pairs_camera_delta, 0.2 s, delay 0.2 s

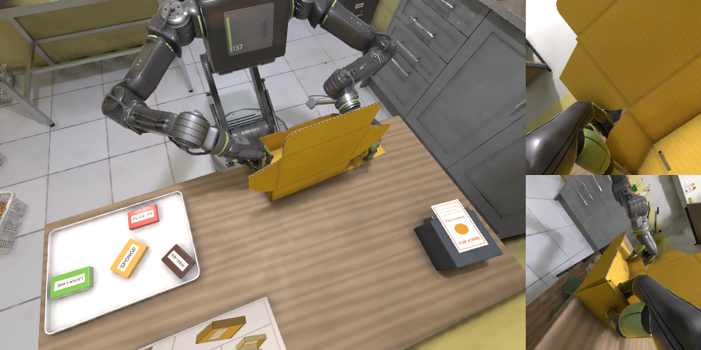R -21 -17 663, 21 66 72, 90 -41 12, 3, tips 17 48 121, 24 66 125, 6 66 123, -10 43 54, -22 42 50. L 278 -50 678, 22 87 44, -30 -37 88, 38, tips 13 8 124, 18 -35 106, 4 -55 125, -10 -40 66, -21 -39 60. Base. Camera 1447, 1 -46 -89

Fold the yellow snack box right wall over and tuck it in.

R: position x=+2 y=+4 z=+9 rotation rx=-2.3 ry=-5.1 rz=+4.9 grip=-3 thumb thumb_x=+3 thumb_y=+29 thumb_z=-18 index index_x=-3 index_y=-18 index_z=-6 middle middle_x=+0 middle_y=-12 middle_z=-5 ring ring_x=+0 ring_y=+1 ring_z=+2 little little_x=+0 little_y=+0 little_z=+0 | L: position x=+2 y=+9 z=+13 rotation rx=-0.9 ry=+0.5 rz=-0.5 grip=+2 thumb thumb_x=+2 thumb_y=+4 thumb_z=-1 index index_x=-1 index_y=+2 index_z=-2 middle middle_x=+0 middle_y=+0 middle_z=+0 ring ring_x=+0 ring_y=+0 ring_z=+1 little little_x=+0 little_y=+0 little_z=+0 | base forward=+0 left=+0 turn_left=+0.0
